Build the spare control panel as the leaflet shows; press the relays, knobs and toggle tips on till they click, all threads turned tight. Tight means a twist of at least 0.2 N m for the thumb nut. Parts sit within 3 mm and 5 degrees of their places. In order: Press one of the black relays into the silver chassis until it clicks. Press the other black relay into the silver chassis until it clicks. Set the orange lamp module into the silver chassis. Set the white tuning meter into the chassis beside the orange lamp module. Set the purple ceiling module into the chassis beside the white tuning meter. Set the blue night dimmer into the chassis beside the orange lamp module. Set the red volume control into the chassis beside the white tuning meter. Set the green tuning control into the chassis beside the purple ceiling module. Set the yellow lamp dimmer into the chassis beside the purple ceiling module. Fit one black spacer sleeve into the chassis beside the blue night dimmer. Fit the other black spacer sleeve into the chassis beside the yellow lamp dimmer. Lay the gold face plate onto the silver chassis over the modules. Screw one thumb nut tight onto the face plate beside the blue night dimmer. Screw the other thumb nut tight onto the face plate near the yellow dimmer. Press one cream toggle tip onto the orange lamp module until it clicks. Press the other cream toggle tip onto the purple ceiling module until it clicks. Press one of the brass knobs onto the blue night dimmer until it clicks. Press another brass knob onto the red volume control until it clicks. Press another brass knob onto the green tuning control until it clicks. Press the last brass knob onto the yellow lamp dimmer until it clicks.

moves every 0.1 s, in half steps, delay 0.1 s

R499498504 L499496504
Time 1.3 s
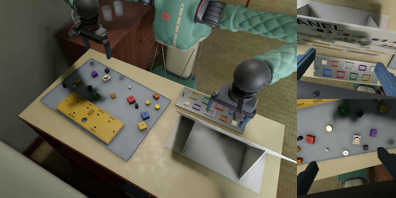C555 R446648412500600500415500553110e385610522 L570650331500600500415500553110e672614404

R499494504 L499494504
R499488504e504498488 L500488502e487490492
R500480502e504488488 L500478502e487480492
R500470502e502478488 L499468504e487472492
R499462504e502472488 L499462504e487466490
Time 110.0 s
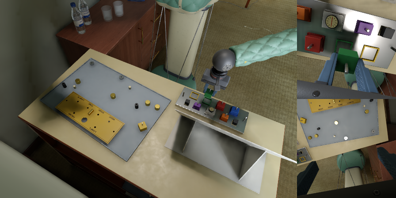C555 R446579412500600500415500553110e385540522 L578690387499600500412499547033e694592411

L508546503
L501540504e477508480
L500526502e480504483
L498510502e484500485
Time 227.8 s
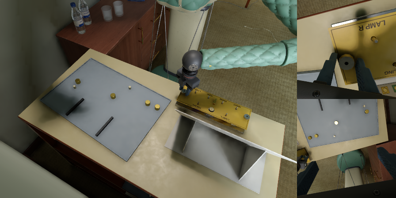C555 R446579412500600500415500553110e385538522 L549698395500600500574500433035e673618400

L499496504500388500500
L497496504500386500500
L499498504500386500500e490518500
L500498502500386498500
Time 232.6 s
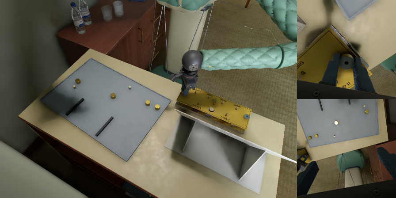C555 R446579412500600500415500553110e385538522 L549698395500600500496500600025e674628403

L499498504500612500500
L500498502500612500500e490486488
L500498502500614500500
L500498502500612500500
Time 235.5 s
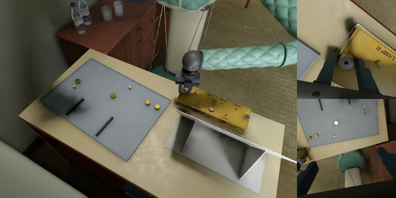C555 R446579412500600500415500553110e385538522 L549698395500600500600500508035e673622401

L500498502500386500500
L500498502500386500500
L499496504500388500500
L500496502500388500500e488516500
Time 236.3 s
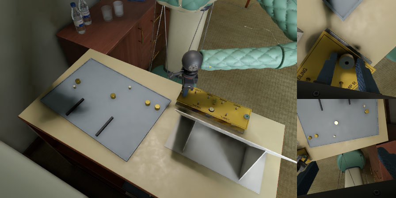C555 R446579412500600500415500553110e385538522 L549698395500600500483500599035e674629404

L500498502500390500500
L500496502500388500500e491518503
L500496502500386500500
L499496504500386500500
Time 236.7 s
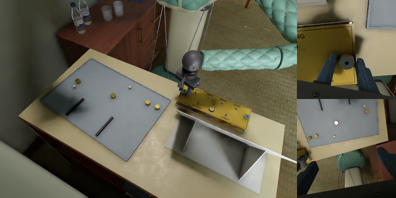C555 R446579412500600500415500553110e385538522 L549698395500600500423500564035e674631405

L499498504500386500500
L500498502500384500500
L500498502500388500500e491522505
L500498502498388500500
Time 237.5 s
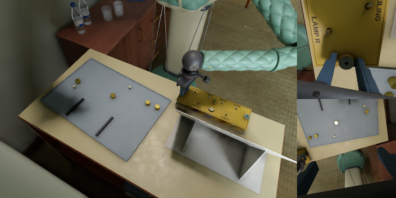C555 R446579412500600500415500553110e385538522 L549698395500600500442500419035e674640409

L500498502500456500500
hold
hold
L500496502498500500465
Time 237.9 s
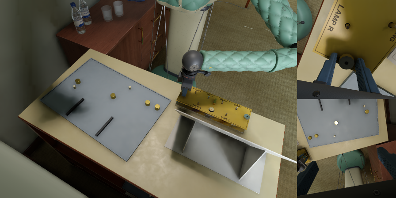C555 R446579412500600500415500553110e385538522 L549698395500600500479500402035e674642410

hold
hold
hold
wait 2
L499498504500526500500
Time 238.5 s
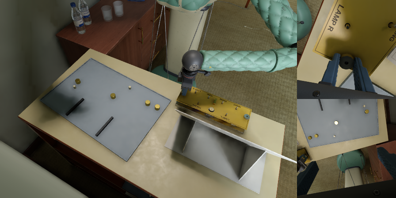C555 R446579412500600500415500553110e385538522 L549698395500600500479500402026e674642410

L499498504500570500500
L499498504500600500500
L499498504500612500500e490480484
L499498504500612500500
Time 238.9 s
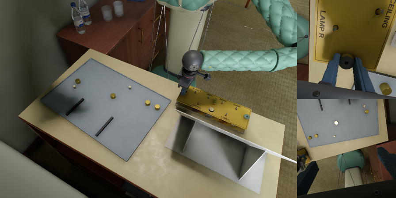C555 R446579412500600500415500553110e385538522 L549698395500600500433500426026e674639408

L499498504500614500500
L499498504500612500500
L499498504500612500500e490482484
L499498504500612500500
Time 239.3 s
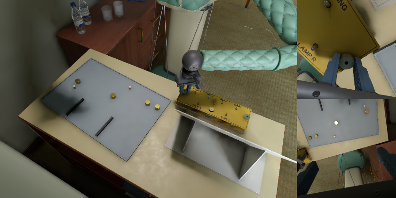C555 R446579412500600500415500553110e385538522 L549698395500600500400500499026e674634406

L499498504500612500500
L499498504500614500500
L499498504500612500500
L499498504500612500500e490486488
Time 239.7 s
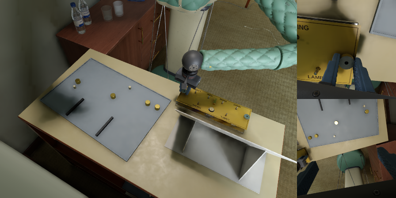C555 R446579412500600500415500553110e385538522 L549698395500600500431500572026e674630404

L499498504500614500500
L499498504500612500500
L500498502500614500500
L500498502500612500500
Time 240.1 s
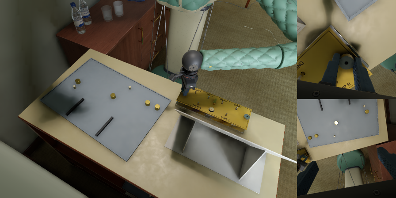C555 R446579412500600500415500553110e385538522 L549698395500600500507500600026e674627403

L500498502500610500500e490486488
L500498502500612500500
L500498502500614500500
L500498502500612500500
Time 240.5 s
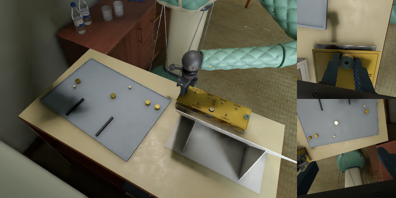C555 R446579412500600500415500553110e385538522 L549698395500600500578500563026e673623401

L500498502500612500500
L500498502500612500500e490486488
L500498502500614500500
L500498502500612500500
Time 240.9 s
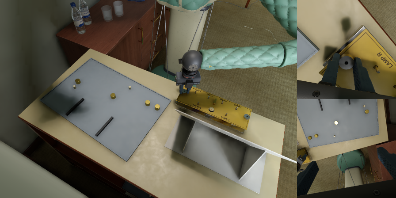C555 R446579412500600500415500553110e385538522 L549698395500600500599500486026e673620400

L500498502500612500500
L500498502500612500500
L500498502500614500500
L500498502500588500500e487492490
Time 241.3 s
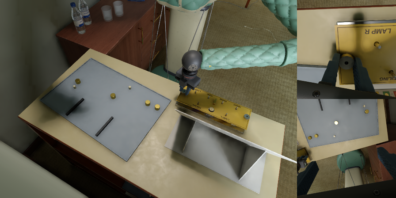C555 R446579412500600500415500553110e385538522 L549698395500600500558500418026e672618399

L500498502500546500500
hold
hold
L500498502500500500510
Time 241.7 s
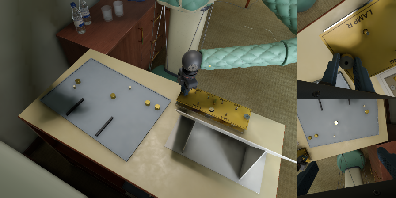C555 R446579412500600500415500553110e385538522 L549698395500600500531500405026e672617399

hold
hold
hold
L499496504500492500500
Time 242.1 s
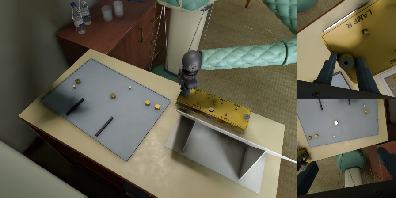C555 R446579412500600500415500553110e385538522 L549698395500600500530500405036e672617399

L499496504500454500500
L499498504500414500500
L499498504500392500500
L498496502498388500500e492514499
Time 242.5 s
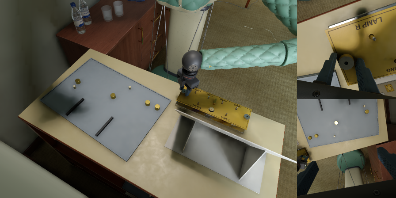C555 R446579412500600500415500553110e385538522 L549698395500600500559500419036e673618399

L500496502498386500500
L500496502500386500500
L499498504500386500500
L499498504500386500500
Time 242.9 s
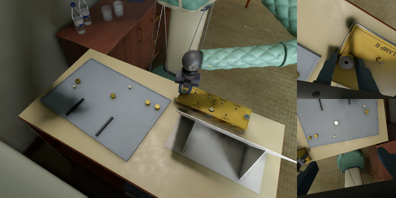C555 R446579412500600500415500553110e385538522 L549698395500600500599500488036e673621400

L499498504500386500500e492516501
L500496502500388500500
L500496502500388500500
L500498502500388500500
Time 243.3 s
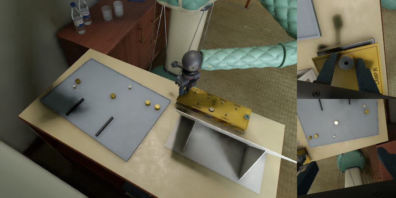C555 R446579412500600500415500553110e385538522 L549698395500600500569500572036e674624402

L500498502500388500500
L500498502500390498500
L500496502500386498500e490520500
L500496502498388500500
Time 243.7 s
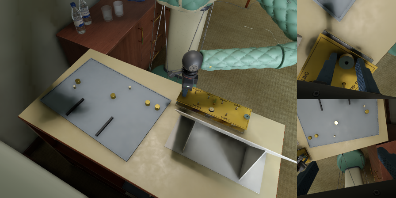C555 R446579412500600500415500553110e385538522 L549698395500600501494499600036e674628403

L499498504498388500500
L499498504500386500500
L499496504500386500500e491520503
L500496502500388500500
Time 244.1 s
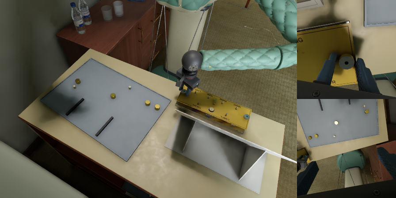C555 R446579412500600500415500553110e385538522 L549698395500600500423500563036e674632405

L498496502500388500500
L500498502500388500500
L500498502498390500500e493522505
L499498504498388500500
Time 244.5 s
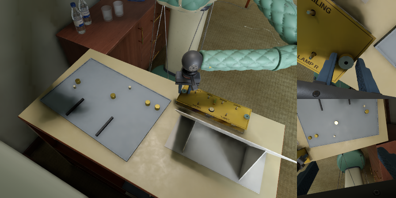C555 R446579412500600500415500553110e385538522 L549698395500600501400500497036e674635407

L499496504500386500500
L499498504500386500500
L500498502500388500500e491526507
L500498502498394500500
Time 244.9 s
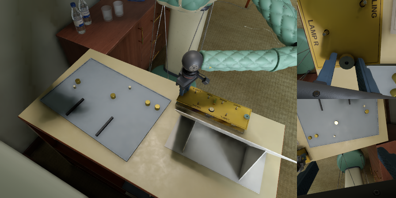C555 R446579412500600500415500553110e385538522 L549698395500600500434500425036e674640409

L500496502498434500500
hold
L500496502500496500500
L500498502500500500464
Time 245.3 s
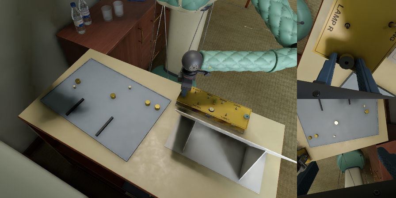C555 R446579412500600500415500553110e385538522 L549698395500600500479500402036e674642410

hold
hold
hold
L500496502500508500500
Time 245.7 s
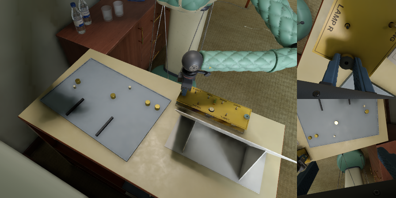C555 R446579412500600500415500553110e385538522 L549698395500600500479500402024e674642410

L500496502500546500500
L500496502500586500500
L500496502500608500500
L500496502500612500500e492478485
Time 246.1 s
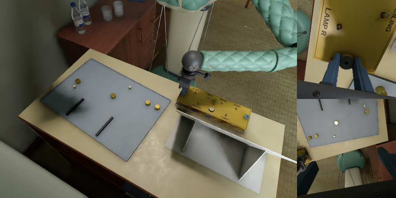C555 R446579412500600500415500553110e385538522 L549698395500600500441500419024e674640409

L500496502500614500500
L500496502500614500500
L500496502500612500500
L500496502500614500500e492482485
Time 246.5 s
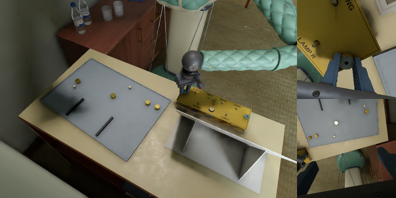C555 R446579412500600500415500553110e385538522 L549698395500600500403500478024e674636407

L500496502500612500500
L500496502500612500500
L500496502500612500500
L500496502500612500500
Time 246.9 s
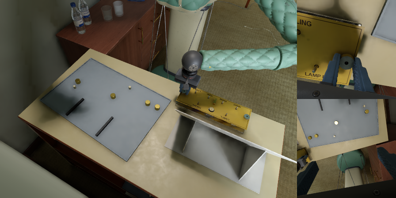C555 R446579412500600500415500553110e385538522 L549698395500600500424500565024e674631405

L500496502500612500500e490482486
L500496502500614500500
L500496502500614500500
L500496502500614500500
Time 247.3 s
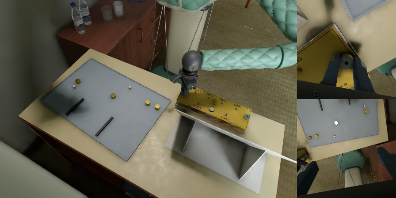C555 R446579412500600500415500553110e385538522 L549698395500600500496500600024e674627403

L499496504500612500500
L499496504500612500500
L499496504500612500500e488486488
L500496502500616500500
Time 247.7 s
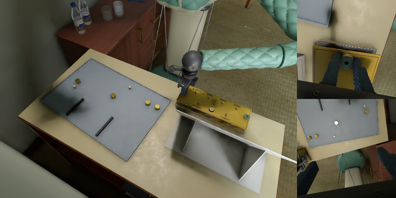C555 R446579412500600500415500553110e385538522 L549698395500600500562500579024e674625402

L500496502500614500500
L500496502500614500500
L500496502500614500500
L499496504500614500500e488486488
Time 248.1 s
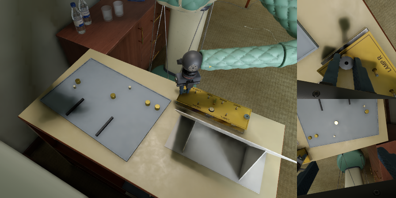C555 R446579412500600500415500553110e385538522 L549698395500600500600500507024e673622401

L499496504500612500500
L499496504500614500500
L499496504500612500500
L500496502500606500500
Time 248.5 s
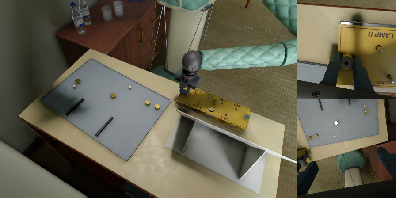C555 R446579412500600500415500553110e385538522 L549698395500600500573500432024e673618399

L500496502500566500500
hold
L500496502500504500500
hold
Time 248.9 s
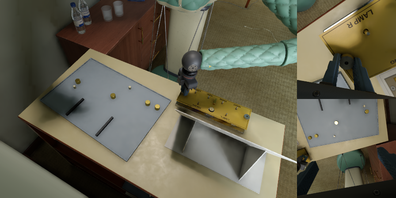C555 R446579412500600500415500553110e385538522 L549698395500600500531500405024e672617399

L499496504500500500511
hold
hold
hold
L500498502500494500500
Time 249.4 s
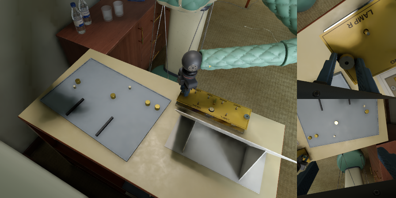C555 R446579412500600500415500553110e385538522 L549698395500600500531500405035e672617399

L500498502500456500500
L500498502500416500500e492512499
L500496502500398500500
L500496502498394500500
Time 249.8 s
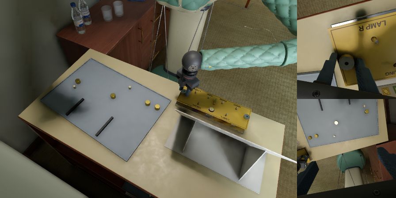C555 R446579412500600500415500553110e385538522 L549698395500600500572500431035e673618399

L499498504500392500500
L497496504500392500500e492514499
L500496502500392500500
L500496502500394500500
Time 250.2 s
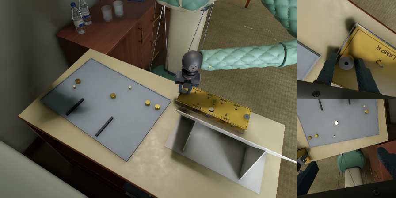C555 R446579412500600500415500553110e385538522 L549698395500600500600500492035e673621400

L500498502500392500500
L499498504500392498500
L499496504500390498500
L500496502500390500500e492516501
